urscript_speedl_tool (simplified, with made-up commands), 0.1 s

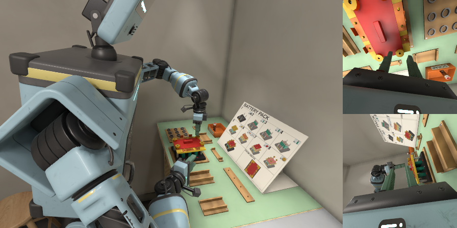R 92 501 643, 54 0 84, 0 100 0, 28. L 149 506 913, 0 100 0, 26 0 96, 40. Base. Camera 633, 0 40 92, 100 0 0

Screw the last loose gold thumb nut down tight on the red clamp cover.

right: speedl(in_tool([0.000, 0.000, 0.000, 0.00, 0.00, 0.00]), a=5)
right: rq_move(189)
left: speedl(in_tool([0.047, 0.034, -0.160, -0.01, -0.01, -0.61]), a=5)
left: rq_move(163)
set_base([0.000, 0.000, 0.00])
